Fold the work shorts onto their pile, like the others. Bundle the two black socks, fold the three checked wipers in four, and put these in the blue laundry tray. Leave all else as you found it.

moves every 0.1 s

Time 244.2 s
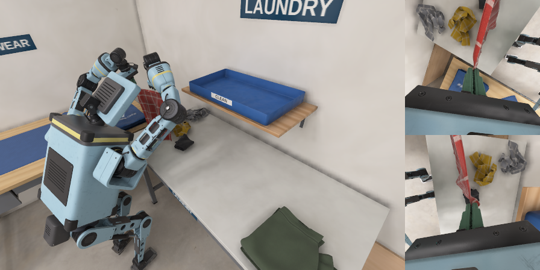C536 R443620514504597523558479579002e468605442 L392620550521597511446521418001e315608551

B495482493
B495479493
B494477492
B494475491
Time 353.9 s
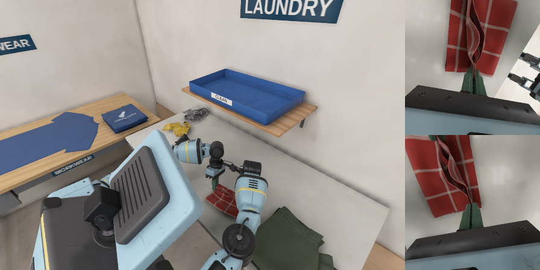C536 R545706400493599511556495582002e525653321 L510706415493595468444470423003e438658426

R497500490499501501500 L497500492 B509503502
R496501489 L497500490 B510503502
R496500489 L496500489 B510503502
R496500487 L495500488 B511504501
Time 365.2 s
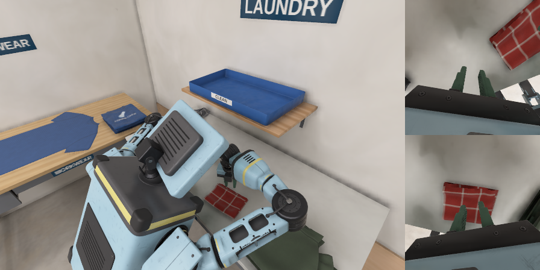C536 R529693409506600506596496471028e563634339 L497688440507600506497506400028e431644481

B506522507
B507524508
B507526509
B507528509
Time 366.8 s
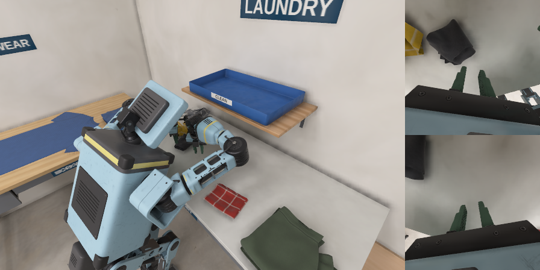C536 R489693472506600507599496484028e532634407 L452688499506600507511506401028e382644531

B510540514
B510540514
B510539513
B510539513
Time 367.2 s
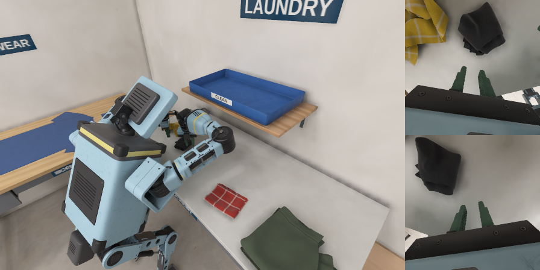C536 R475693490505600507599496488028e521634427 L437688515506600507515506401028e365644544

B510538513
B510538513
B510537512
B510536512
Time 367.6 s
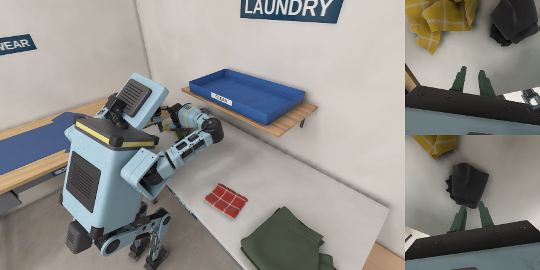C536 R462693505505600507600496491028e509634446 L424687529505600507518506402028e349644557

B509535512
B508534512
B508532511
B508530510
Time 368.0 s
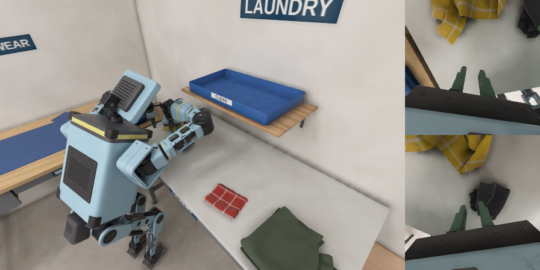C536 R449693520505600507600496495028e498634462 L409688542505600507522506403028e334644567

B508529509
B507527509
B507525509
B506524508
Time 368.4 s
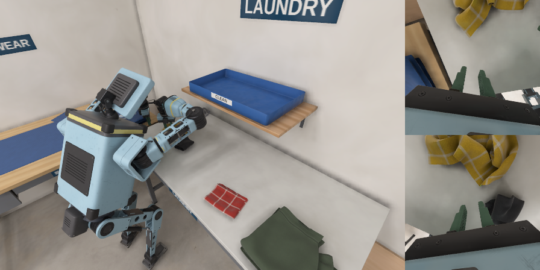C536 R436693533505600507600495498028e489634475 L396688554505600507525506403028e322644576

B506522507
B505519506
B505517506
B504515505
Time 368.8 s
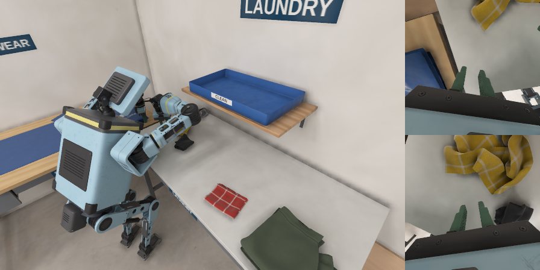C536 R429693540504600507600496500028e482634484 L389688561505600507527506404028e313644582

B503512504
B502510504
B502508503
B502505502
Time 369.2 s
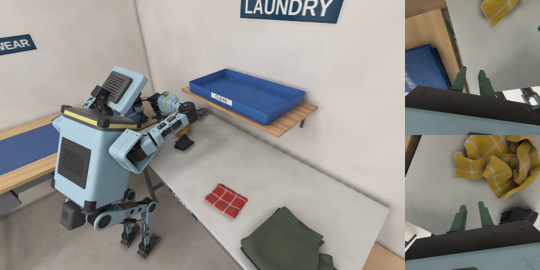C536 R424693545504600508600496501028e478634489 L383687565505600508528506404028e308644584

hold
hold
hold
hold
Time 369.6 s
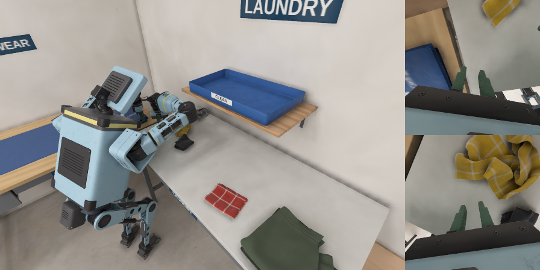C536 R424693546504600508600496501028e478634490 L383687565504600508528506404028e308644585

hold
R503501514500506500500 L505503498499493499500
R506502528500513500500 L510505496499486498500
R507503533500515500500 L513507496498483498500
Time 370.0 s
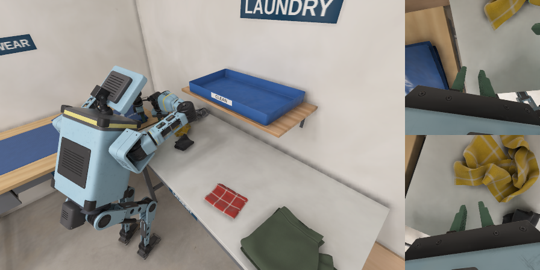C536 R425693552505600507600496492028e475635493 L385689565505600507538505408028e310644585

R507503532500515500500 L514507496498483498500
R507502529501515500500 L514507497498483498500
R507503527501515500500 L514506498498483498500
R508504526501515500500 L514507499499484498500
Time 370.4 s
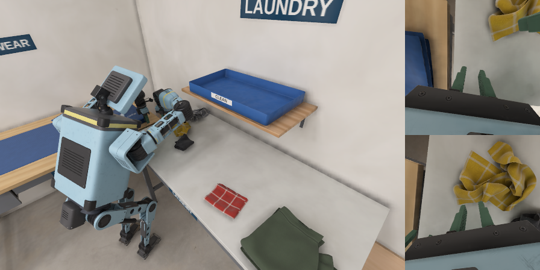C536 R428694565506600506595496469028e470636499 L391692563506600505561500421028e315646584

R508504525500515501500 L515507499499485499500
R508504524500516501500 L516507499498485499500
R508505523499517501500 L517507501498486498500e512500498
R507505522499517501500 L518507502498487498500
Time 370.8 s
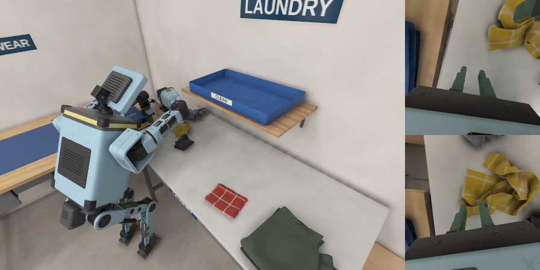C536 R432697575506600503585496447028e464639505 L398695563507600504577497436028e321647583

R507505522499517501500 L519506502498486499500
R508507520499517501500 L519508502498486499500
R508508518499516502500 L520508504499487498500
R508509515499515502500 L520509504499488498500
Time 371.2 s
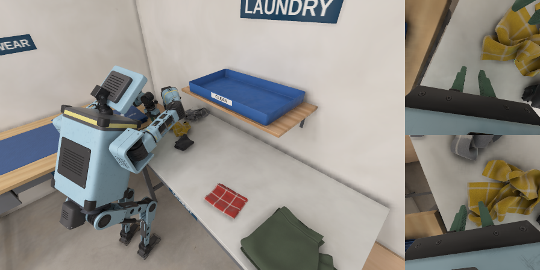C536 R436700584504600499569496427028e456642511 L407698564508600503589494454028e328649582

R509510512500513501500 L520511504499489499500
R510514509500507500500 L520515504
R509517508 L519517504500498500500
R505511505 L512511503
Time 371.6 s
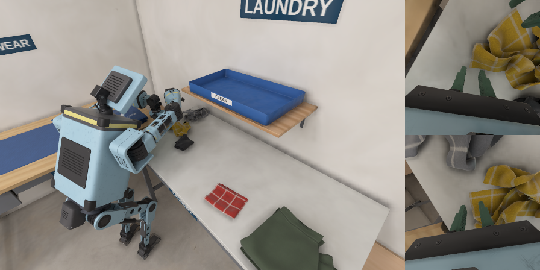C536 R440705588503600498559496420028e453646514 L414703566508600503593493463028e335652579

R501504501 L504504501
L500500500500500499500
hold
R501501501
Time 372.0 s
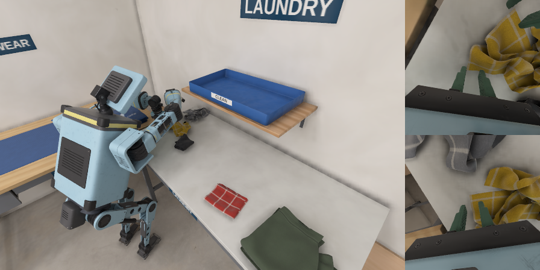C536 R440707588503600498559496420028e452647514 L416705566509600503593493464028e336653579

R503505501500501500500 L500505500
R505511501 L500511500
R507513501 L500514499
R507513502 L500512499
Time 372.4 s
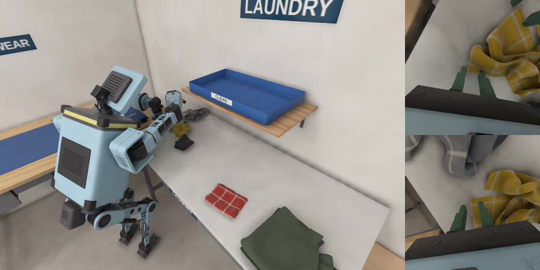C536 R442710589503600498559496419028e453649514 L416709566509600503593493464028e336655579

R504508501 L500507499
R501502500
hold
hold
hold
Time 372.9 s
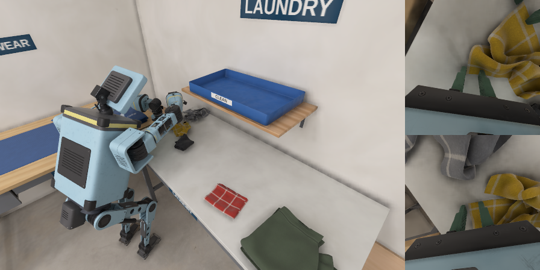C536 R443712589503600498559496419028e453650514 L416711566509600503593493464028e336656579

R500501500 L500502501
R500503500 L500503501
R500504500 L500503500
R500504500 L501503500
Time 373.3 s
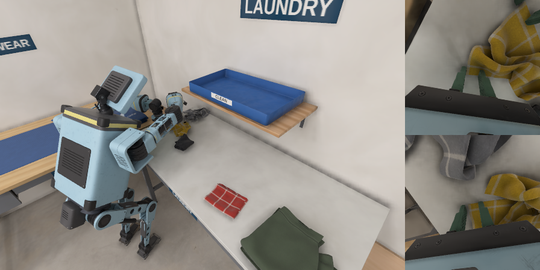C536 R443713589503600498559496419028e453651514 L416712566509600503593493464028e336657579

R500503500 L501504500
R501503500 L501504500500500500497
R501504501 L500504500500500500496
R501504501
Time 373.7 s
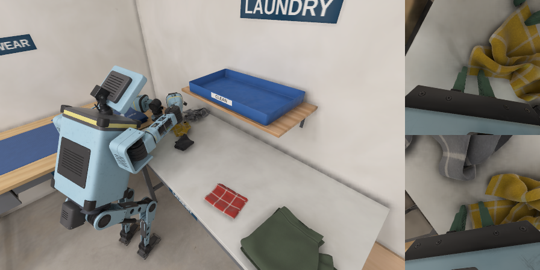C536 R443714589504600498559496419028e452651514 L416712566508600503593493464025e336657579

R500505500 L502504499500500499503
hold
R501504500
hold
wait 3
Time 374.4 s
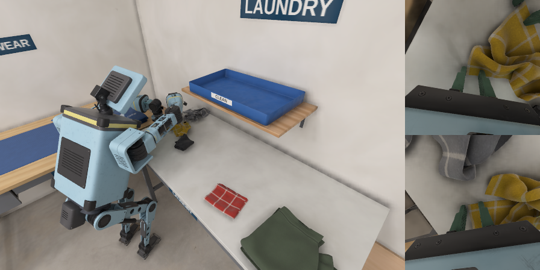C536 R443714589504600498559496419028e452651514 L416712566509600504593493464028e336657579

R501504500500500500495 L501504500499500500492
R501504499
R501504499500500500493 L503503499499500499494
R502504499 L504503498
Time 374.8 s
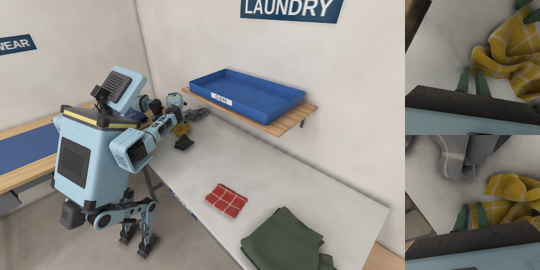C536 R444714588504600498559496419018e453651514 L416712566509600503593493464015e336657579

R502504499499500499491 L504503499500500498494
R502504498499500499491 L504503499
R502504498499500499497 L503503499499500498497
R502504498498500499500 L504503498499500497500
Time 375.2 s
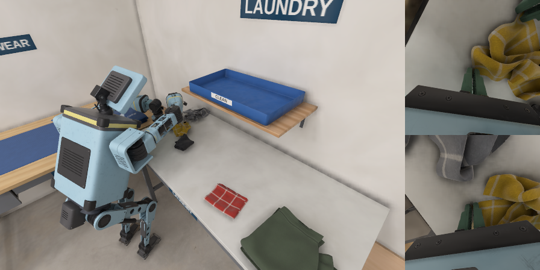C536 R444714588505600497559494419006e453651514 L417712566511599503593491464004e336657579

R502504498 L503503499499500498495
R502504498499500500495 L504503499
hold
R501504499
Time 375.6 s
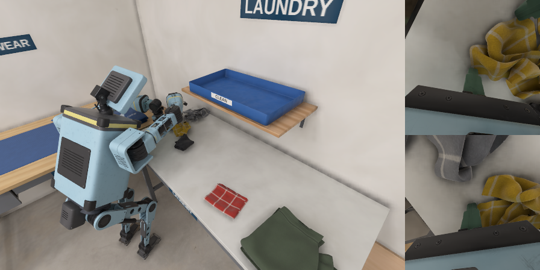C536 R445714587505600496559494419000e453651514 L418712565512599502593489464000e336658579

hold
L500504500
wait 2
R501497499501500502509 L500498500500500505510
R501491499503500503521 L500493500500501509521
R502489498503500503500 L503492499500501508500
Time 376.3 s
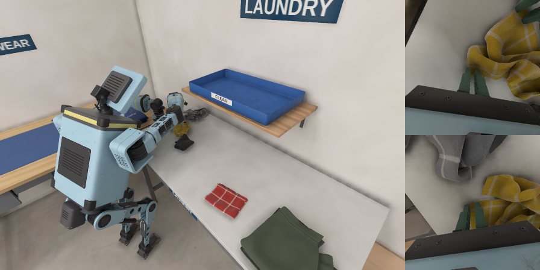C536 R445713587503600498559497419019e455650513 L418711565506600502593495463017e339656578

R502493495502499503517 L505494498500500505518
R504497491 L509497497
R505499489 L512499496501500501500
R504499492 L509499497
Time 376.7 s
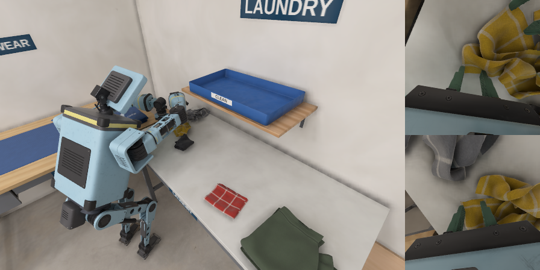C536 R446711584500600500559500420036e461649509 L422709564501600502593500463035e345655574

hold
hold
hold
hold
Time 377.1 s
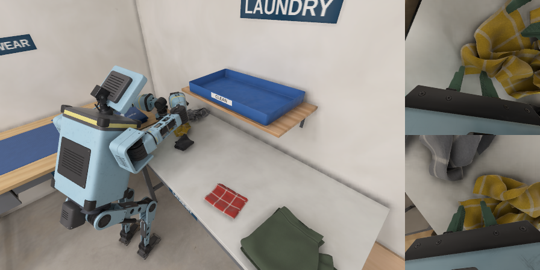C536 R446710583500600500559500420036e462648508 L423709564501600503593500464035e346655574

R499503501 L499503499500497500500
R497505504 L499505498500494500500
R496505505500501500500 L499506498499493500500
R496504505 L499505498500494500500
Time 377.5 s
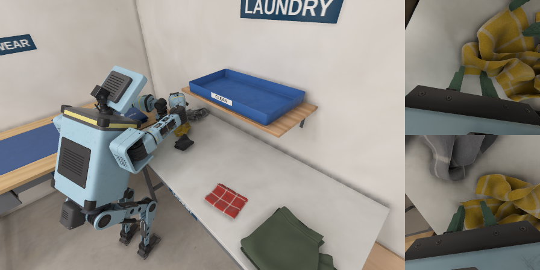C536 R445712584500600500559500419036e460650509 L422711563501600502595500470035e346656574

R498503503 L499502499500496500500
hold
L500500500
hold
L500501500
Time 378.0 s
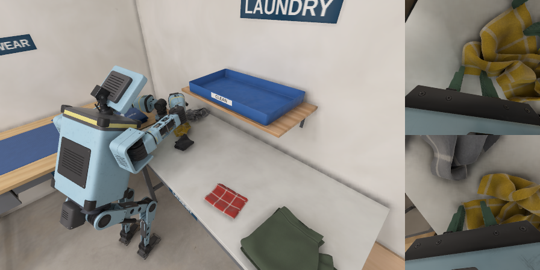C536 R445713585500600500559500419036e459650510 L422711563500600502596500474035e346656574

R500502500 L500502500
R500503500 L500504500
R500504500 L500505500
R500505500 L500505500
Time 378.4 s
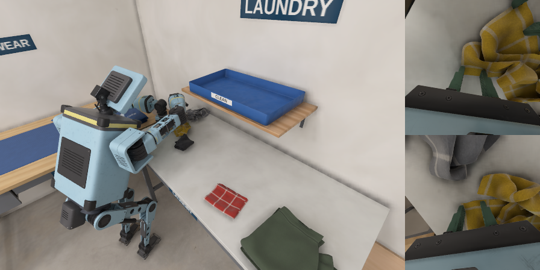C536 R445714585500600500559500419036e459651510 L422712562501600502596500473035e346657574

R500505500 L500505500
R500505500 L500505500500500500500
R500506500
hold
R500505500
hold
R500505500500500501500
hold
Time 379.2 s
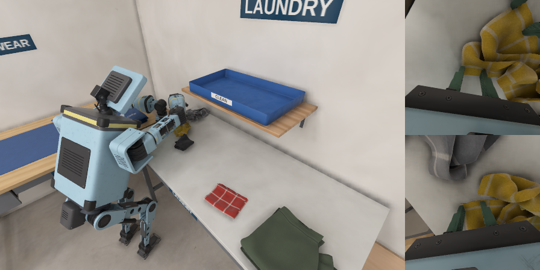C536 R445714585500600500559500419036e459651510 L422712562501600503596500473035e346657574

hold
hold
R500505500499500500500
R500505500498500500492 L500505500500500500492
R500505500499500500500
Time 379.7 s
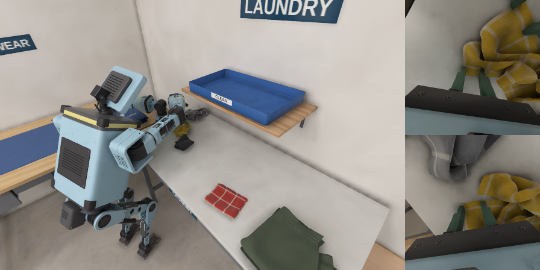C536 R445714585501600498559498419036e458651511 L422712562501600503596500473029e346657574

hold
hold
hold
hold
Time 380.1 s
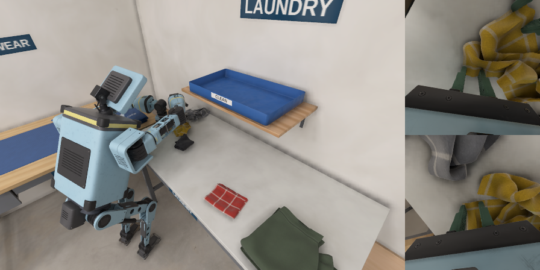C536 R445714585501600499559498419028e458651511 L422712562501600503596500473028e346657574

L500505501500500501503
hold
R501505500500500500494 L500505501500500500490
L500505501500500500490
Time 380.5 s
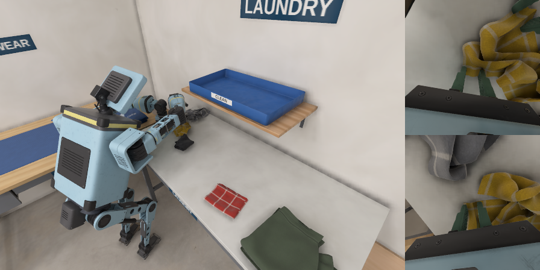C536 R445714585501600499559498419023e458651511 L422712562501600503596500473028e346657574

L500505501500500500494
L500505500499500500503
R500506500499500500494 L499505500499500501496
L499505501500500501500
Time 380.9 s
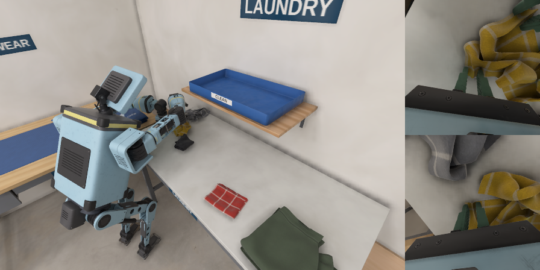C536 R445714585501600499559498419017e458651511 L422712562501600502596500473018e346657574

R501505500
hold
R501505500500500500493 L500505500500500500493
hold
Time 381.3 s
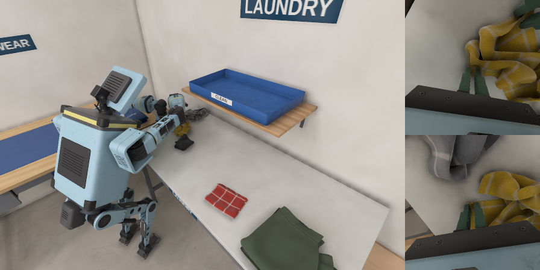C536 R445714585501600499559498419010e458651511 L422712562501600503596500473010e346657574

hold
hold
R500505500499500500497 L500505501500500501497
hold
R500506500500500501503
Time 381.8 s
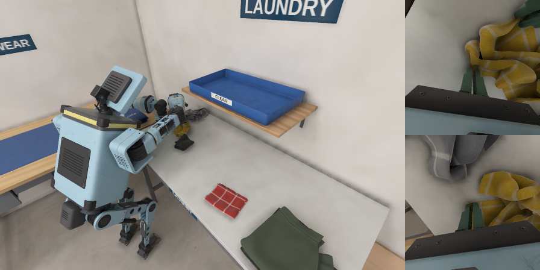C536 R445714585501600498559498419005e458651511 L422712562501600503596500473005e346657574

hold
R501505500500500500495 L500505500500500500495
hold
hold
